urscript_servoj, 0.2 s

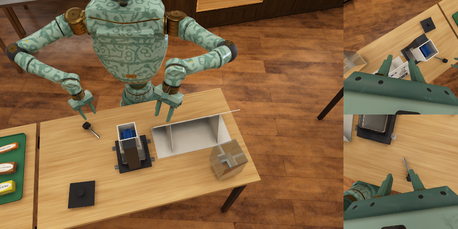R joints 81 60 -99 130 81 -73 53, 384 -196 960, 23 22 -95, 68 -74 -1, 45. L joints 102 50 -81 105 114 -94 55, 531 196 1191, 40 -23 -89, -49 -87 0, 45. Torso joints 393. Base. Camera 1125 244 2109, -55 -1 -84, -3 100 1
servoj([1.4051, 1.0559, -1.7296, 2.2618, 1.4193, -1.2768, 0.9225]) # right
rq_move(150) # right
servoj([1.7781, 0.8719, -1.4074, 1.8388, 1.9918, -1.6354, 0.9611]) # left
rq_move(152) # left
set_torso([0.393])
set_base([0.000, 0.000, 0.0000])

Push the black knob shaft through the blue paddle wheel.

servoj([1.2917, 1.2109, -1.7456, 2.2550, 1.2906, -1.0763, 0.6544]) # right
set_base([0.000, 0.000, 0.0001])
